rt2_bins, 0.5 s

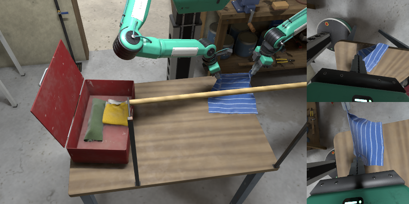R 371 49 139, 1 43 -90, 100 -2 0, 2. L 366 241 137, 0 -21 -98, 100 -5 1, 2. Base. Camera 1270 -420 1091, -63 10 -77, 16 99 0

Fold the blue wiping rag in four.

0 115 132 122 128 128 128 248 110 131 121 128 128 128 249 128 128 128
